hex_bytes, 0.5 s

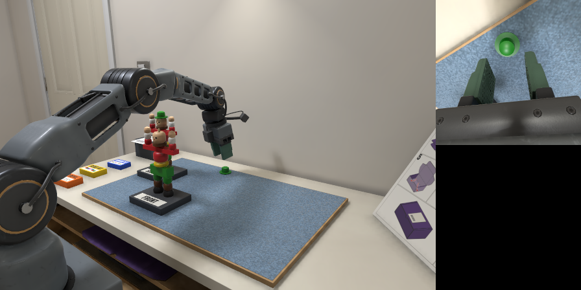R 10 297 986, 18 98 11, 54 0 -84, 41. Base. Camera 382, -1 26 96, 100 2 0

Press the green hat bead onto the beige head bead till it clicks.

8B47E094881E8347338F5800800800
